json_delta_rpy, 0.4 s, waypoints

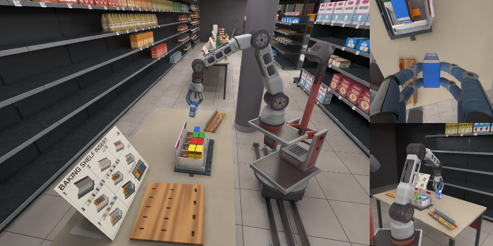R 791 -259 226, 8 -7 -99, 65 -76 11, 29, tips 18 -22 146, 18 23 146, -18 23 146, -18 -23 146. Base. Camera 1408 766 747, -41 -77 -49, -87 48 -4

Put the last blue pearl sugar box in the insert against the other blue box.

{"arm": {"position": {"x": 9.5, "y": 157.1, "z": 49.3}, "rotation": {"roll": -3.4, "pitch": -2.9, "yaw": 7.2}, "grip": 0.11, "thumb": {"thumb_x": 0.0, "thumb_y": 14.3, "thumb_z": -5.0}, "index": {"index_x": 0.0, "index_y": -20.6, "index_z": -7.5}, "middle": {"middle_x": 0.0, "middle_y": -19.4, "middle_z": -7.1}, "ring": {"ring_x": 0.0, "ring_y": 18.7, "ring_z": -6.7}}, "base": {"forward": 0.1, "left": 0.2, "turn_left": 0.0}}
